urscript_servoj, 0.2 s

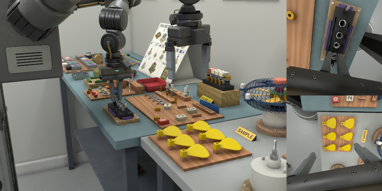R joints 134 47 -130 120 -71 22 -131, 450 -350 1073, 0 0 -100, 95 31 0, 110. L joints 100 -3 -110 126 -67 -4 -49, 331 29 909, -1 0 -100, -100 -7 1, 16. Torso joints 748. Base. Camera 69 -1175 1274, 28 92 -28, 95 -30 -3
servoj([2.3414, 0.8133, -2.2676, 2.0939, -1.2336, 0.3882, -2.2899]) # right
rq_move(0) # right
servoj([1.7403, -0.0495, -1.9263, 2.2019, -1.1764, -0.0658, -0.8612]) # left
rq_move(219) # left
set_torso([0.748])
set_base([0.000, 0.000, 0.0000])

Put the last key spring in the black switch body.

servoj([2.3408, 0.8129, -2.2678, 2.0929, -1.2334, 0.3883, -2.2904]) # right
servoj([1.7336, -0.0487, -1.9321, 2.2006, -1.1755, -0.0743, -0.8645]) # left
rq_move(255) # left
set_base([0.000, 0.000, -0.0001])
